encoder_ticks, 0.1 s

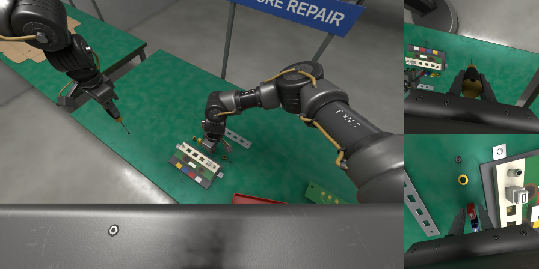R joints 74 2 -118 81 -59 -12 116, 456 -47 808, 0 0 -100, -81 59 0, 29. L joints 113 42 -120 117 -70 9 125, 471 301 1074, -1 0 -100, 60 80 0, 32. Torso joints 848. Base. Head 0 60. Camera 117 0 1527, 50 0 -87, 0 -100 0
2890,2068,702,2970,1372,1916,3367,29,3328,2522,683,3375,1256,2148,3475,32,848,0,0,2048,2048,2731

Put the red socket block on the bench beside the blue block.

2889,2066,702,2965,1373,1917,3365,30,3328,2522,683,3375,1255,2148,3476,0,848,0,0,2048,2048,2731
